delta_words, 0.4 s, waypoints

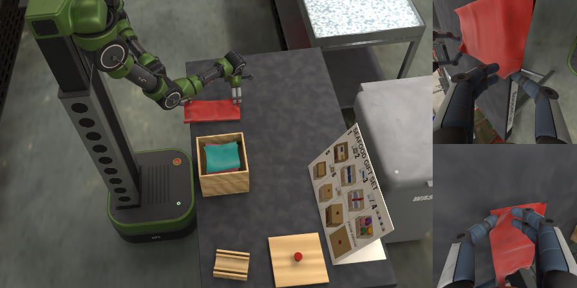R -12 1541 1331, 3 94 -34, 8 -34 -94, 21, tips 0 -20 146, 12 18 146, -12 18 147. L -242 1544 1338, 71 70 1, -70 71 -1, 20, tips 0 19 145, 12 -18 146, -12 -18 146. Base. Camera 1566, -5 81 58, 100 7 0

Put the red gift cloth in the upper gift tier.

R up 3 tipaway 0 close 1t500500500i500500500m500500499 L left 3 up 1 close 1t500500500i500500500m500500500 B500500500
